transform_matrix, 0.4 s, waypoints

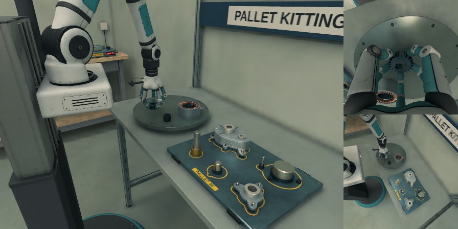R 382 219 51, 0 -1 -100, 84 55 -1, 53, tips 0 -34 147, 34 -11 147, 20 28 146, -20 28 147, -33 -10 147. Base. Camera 110 -765 497, 32 84 -44, 94 -35 0
matrix: -0.549 0.836 -0.004 0.382 0.836 0.549 -0.006 0.219 -0.003 -0.006 -1.000 0.051; gripper: 0.053; thumb: 0.000 -0.034 0.147; index: 0.034 -0.011 0.147; middle: 0.020 0.028 0.146; ring: -0.020 0.028 0.147; little: -0.033 -0.010 0.147
base: 0.000 0.000 0.000

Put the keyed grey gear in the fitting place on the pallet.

matrix: -0.373 0.928 -0.006 0.389 0.928 0.373 0.002 0.184 0.004 -0.005 -1.000 0.099; gripper: 0.038; thumb: 0.000 -0.023 0.143; index: 0.017 -0.006 0.140; middle: 0.013 0.014 0.140; ring: -0.012 0.014 0.140; little: -0.018 -0.003 0.141
